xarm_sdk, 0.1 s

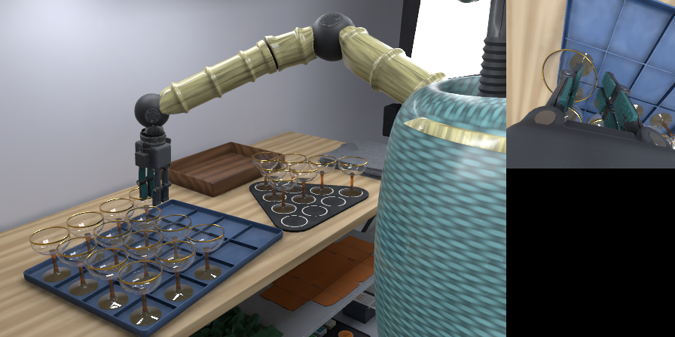R 869 46 110, 10 2 -99, -98 -15 -10, 36. Camera -215 770 631, 66 -67 -34, -72 -69 -3
arm.set_servo_cartesian([869.2, 46.2, 110.2, -174.0, 0.0, -81.4])
arm.set_gripper_position(270)

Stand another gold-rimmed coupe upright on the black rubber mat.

arm.set_servo_cartesian([869.3, 46.0, 110.1, -174.0, 0.0, -81.4])
arm.set_gripper_position(0)
